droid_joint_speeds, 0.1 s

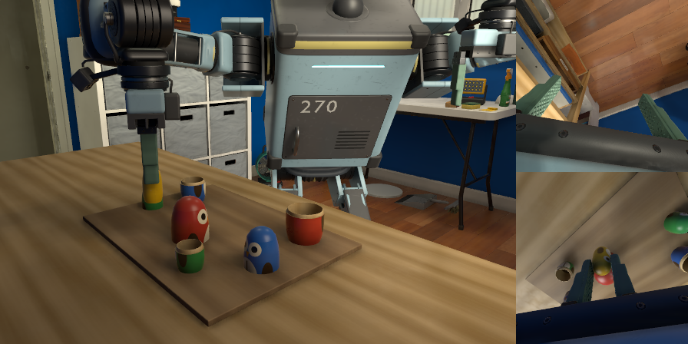R joints 137 56 -100 86 97 -92 -71, 569 -390 117, 0 -1 -100, -98 -18 0, 25. L joints 144 50 -87 123 111 -98 75, 411 203 203, 0 0 -100, 0 100 0, 110. Torso joints 299. Base. Camera 1144 -267 281, -96 6 -28, 6 100 0

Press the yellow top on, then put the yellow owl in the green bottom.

[-0.06, -0.63, 0.00, -0.71, 0.07, 0.01, -1.80, 1.00, 0.01, 0.01, 0.01, -0.01, 0.01, -0.01, -0.01, 0.00, -0.005, 0.000, 0.000, 0.00]
